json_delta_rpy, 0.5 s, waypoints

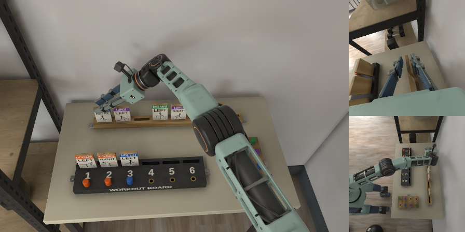R 679 460 942, 1 79 -62, 100 -1 0, 29. Base. Camera 8 281 1757, 60 -8 -80, -8 -100 3

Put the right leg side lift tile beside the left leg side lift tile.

{"arm": {"position": {"x": 0.8, "y": 0.1, "z": -20.5}, "rotation": {"roll": 0.2, "pitch": -0.2, "yaw": 0.0}, "grip": 0.16}, "base": {"forward": 0.0, "left": 0.3, "turn_left": 0.0}}
